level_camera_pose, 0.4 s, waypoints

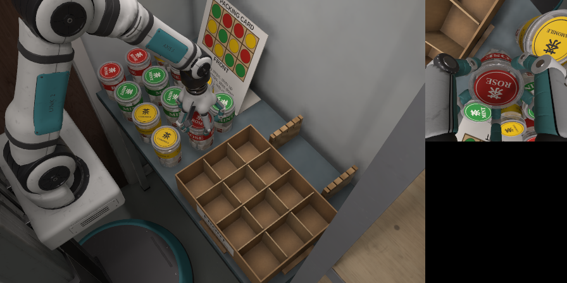R -60 977 675, 1 100 0, -38 0 93, 83, tips 0 -49 147, 47 -16 147, 29 40 147, -29 40 147, -47 -15 147. Base. Camera 1155, -2 85 52, 100 2 0
R485744419501600500462500593083t500500500i500500500m500500500r500500500l500500500 B500500500

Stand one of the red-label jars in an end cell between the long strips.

R489724413500600500462500593067t500512497i484505496m490486496r509487496l515505496
